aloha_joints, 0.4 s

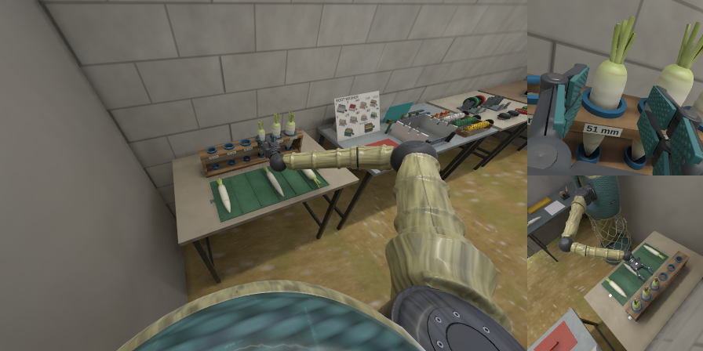R joints 84 51 72 101 -20 55 114, 954 -278 970, 100 -2 -5, -2 -100 0, 65. Torso joints 658. Camera 129 -24 1511, 69 -20 -69, -28 -96 0
[1.472, 0.889, 1.260, 1.766, -0.346, 0.965, 1.982, 0.58, 0.658]

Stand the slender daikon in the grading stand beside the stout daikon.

[1.749, 0.947, 1.068, 1.888, 0.318, 0.879, 1.375, 0.50, 0.656]
